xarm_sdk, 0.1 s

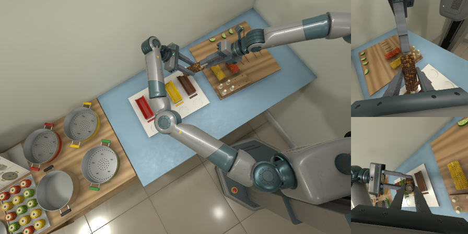R 639 278 234, 24 67 -70, -23 -67 -71, 30. L 659 337 183, -24 -67 -71, -94 34 0, 45. Base. Camera 187 499 1086, 26 -1 -96, -27 -96 -7
right.set_servo_cartesian([638.7, 278.4, 234.3, -134.8, -0.2, -19.1])
right.set_gripper_position(200)
left.set_servo_cartesian([659.2, 336.9, 182.7, 179.8, -45.1, -109.8])
left.set_gripper_position(300)
base.move(0.0, 0.0, 0.0)

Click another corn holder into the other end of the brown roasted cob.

right.set_servo_cartesian([638.4, 278.1, 235.2, -134.8, -0.2, -19.1])
right.set_gripper_position(199)
left.set_servo_cartesian([659.3, 337.6, 183.0, 179.8, -45.2, -109.8])
left.set_gripper_position(220)
base.move(-0.1, 0.2, 0.0)
